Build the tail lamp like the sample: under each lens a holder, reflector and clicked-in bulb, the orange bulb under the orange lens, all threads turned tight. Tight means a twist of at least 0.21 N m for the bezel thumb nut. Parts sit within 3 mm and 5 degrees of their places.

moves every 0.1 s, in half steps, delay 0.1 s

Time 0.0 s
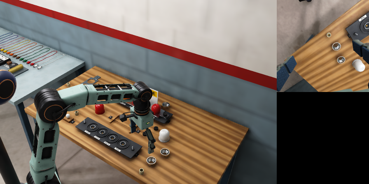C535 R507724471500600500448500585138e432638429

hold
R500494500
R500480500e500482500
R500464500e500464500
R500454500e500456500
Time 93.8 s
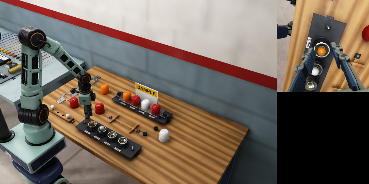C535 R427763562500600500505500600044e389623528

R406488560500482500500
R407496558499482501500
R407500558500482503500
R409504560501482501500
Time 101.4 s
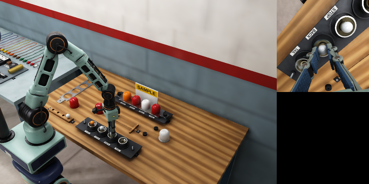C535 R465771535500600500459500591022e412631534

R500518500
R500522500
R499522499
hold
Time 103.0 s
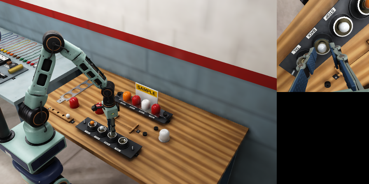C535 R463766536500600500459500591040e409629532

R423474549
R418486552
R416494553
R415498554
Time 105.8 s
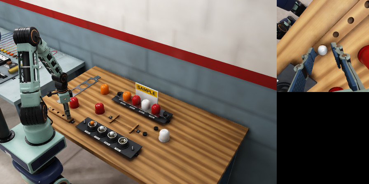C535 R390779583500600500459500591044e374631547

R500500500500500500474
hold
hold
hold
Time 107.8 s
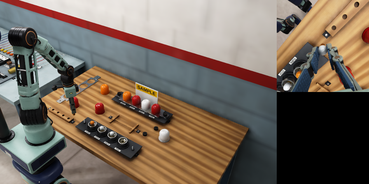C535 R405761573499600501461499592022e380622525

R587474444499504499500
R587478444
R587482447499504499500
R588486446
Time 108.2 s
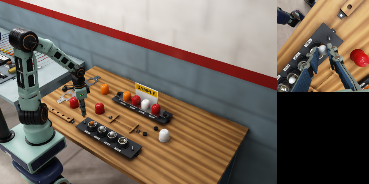C535 R424755561499600501464499593022e384620516

R588488443497502497500
R590490442497504497500
R588494443
R588498446499504499500
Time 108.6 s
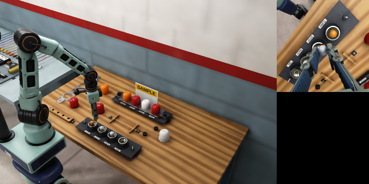C535 R443752548500600501466499594022e388620517

R591502443e543516545
R590508442499504499500e551522546
R586516443499504499500e561526539
R581524447e569530532
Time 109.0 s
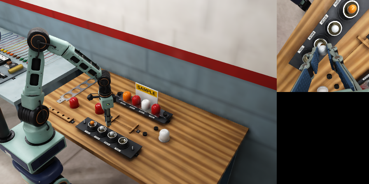C535 R463752535499600500469499595022e398624526

R572536455499502499500e569534527
R556546464499504499500e567536521
R534548478e551528516
R516542488e533520510
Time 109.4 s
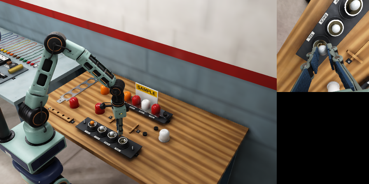C535 R478760525499600500471500596022e413632532

R504522496e515510505
Re501502501
R499500501
hold
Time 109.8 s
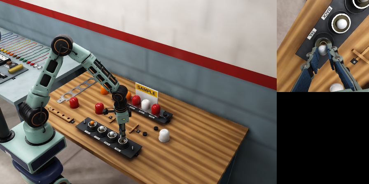C535 R480765524500600500471500596022e418634534

hold
R499506501
R499512501
R501518501
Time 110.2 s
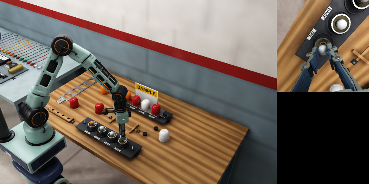C535 R480767524500600500471500596022e419635534

R500520500
R500520500
R500520500
R500518500
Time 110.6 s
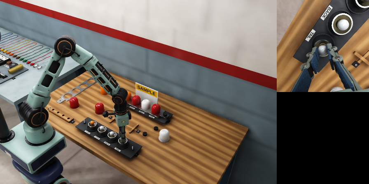C535 R480771524500600500471500596022e422637535

R500514500
R500518500
R500522500
hold
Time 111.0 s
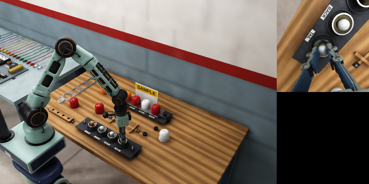C535 R480771524500600500471500596023e422637535

R497522500
hold
hold
R497512500
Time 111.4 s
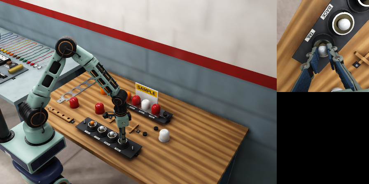C535 R481772524501600500471500596023e422637535

R497506500501500501513
hold
hold
hold
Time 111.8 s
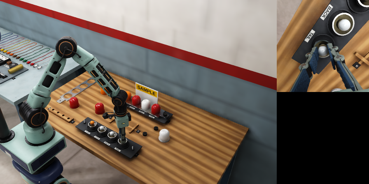C535 R480772524500600501471500596034e422637535

R500500500
R500490500
R500478500
R500474500
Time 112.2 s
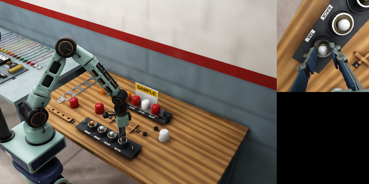C535 R480771524500600501471500596036e422637534

R500478500
R500482500
R501484501
hold
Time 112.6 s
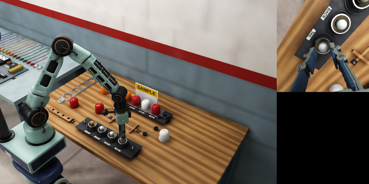C535 R480766524500600501471499596036e419635533

hold
hold
R500500500500500500464
hold
hold
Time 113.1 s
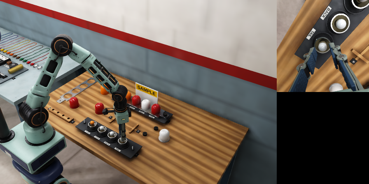C535 R480765524500600501471499596033e418634533

hold
hold
hold
hold
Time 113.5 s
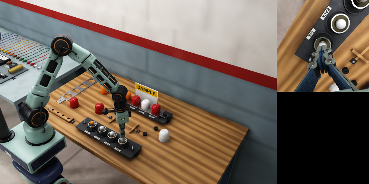C535 R480765524500600501471499596000e418634533

hold
R500508500
R499514499
R500516500499500501500
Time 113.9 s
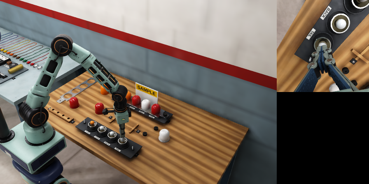C535 R480766524500600501471499596000e419634533

R500512500
R500512500500500500500
R500516500
R499520501
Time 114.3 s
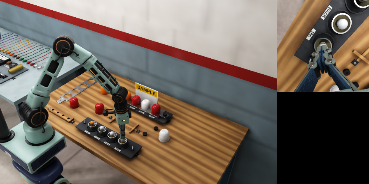C535 R481768524500600500472500596000e420635534

R496524501
R496528501
R494532500
hold
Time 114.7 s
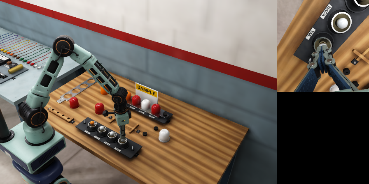C535 R481768524501600501472500596000e420636534

hold
R500506500
R511482503498500504540
R547470514499500501540
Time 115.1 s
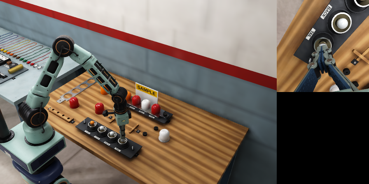C535 R481768524500600501471500596000e420635534

R582472523500500500540e531528523
R602484527500500500540
R603494529500500500540
R603496529500500500540
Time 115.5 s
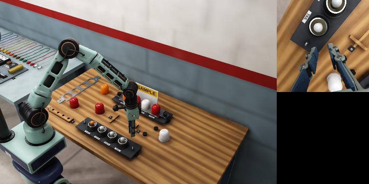C535 R496763528499600500471500596036e426641537

R603500529501500499532
R603506529
R602508527
R596510527
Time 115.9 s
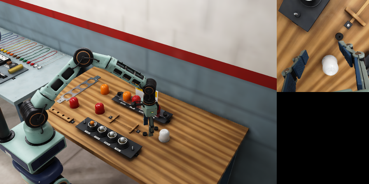C535 R519762535499600500472500596082e441655539

R588514524
R571520520
R547522514
R526514509
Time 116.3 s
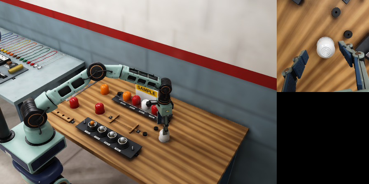C535 R538766540499600500471500596082e454673537

hold
hold
hold
R500516503
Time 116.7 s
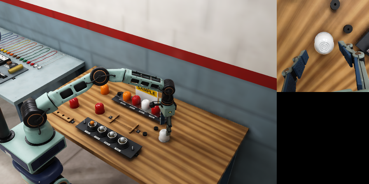C535 R541768541500600500471500596082e456677536

R500534506
R498546504
R499548501
R500540500
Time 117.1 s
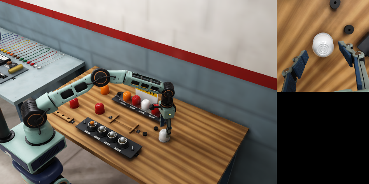C535 R541774541500600500471500596082e456680536

R500528500
R500516500
R500506500
hold
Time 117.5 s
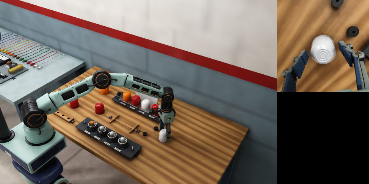C535 R541780541500600500471500596082e457683537

hold
R501500501500500500467
hold
R500500500
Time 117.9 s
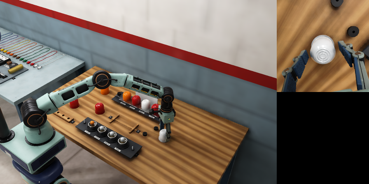C535 R541781542500600500471500596073e458683537

hold
hold
hold
hold
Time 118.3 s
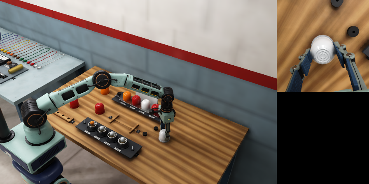C535 R541781542500600500471500596057e458683537

hold
R493474498499500501490
R482448498e484462512
R455434497498500504500e466438519
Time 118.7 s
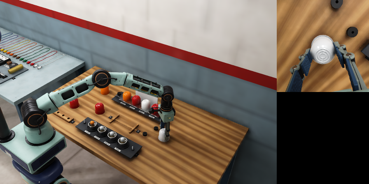C535 R540777541499600500471500596057e457682537

R428438497498500507500
R412442495498500510500
R404450492497500511500
R400460493495500510500
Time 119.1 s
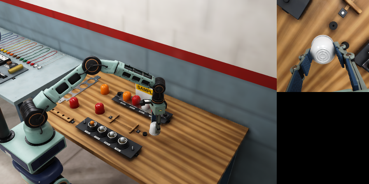C535 R524764540495600499472500596057e447665541

R400466493497500508500
R397470493498500510500
R397474493497500511500
R397478493497500511500e438450502
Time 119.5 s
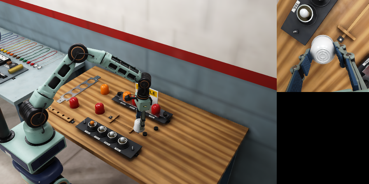C535 R502757539490599497472500596057e432649542

R396482494495500510500
R394488492497500508500
R397498493498500510500
R414518494498500510500
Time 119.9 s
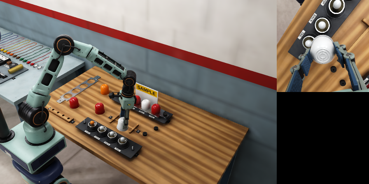C535 R479753537485599496472500596057e418638541

R437536495497500508500
R466542498
R490540498
R501524499
